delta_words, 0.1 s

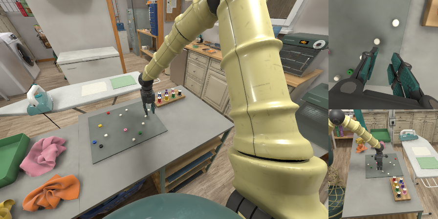R -102 533 616, 0 100 1, 95 0 32, 34. Base. Camera 626, 0 65 76, 100 0 0

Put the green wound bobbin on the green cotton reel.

R left 21 down 9 near 49 tipaway 0 B500500500
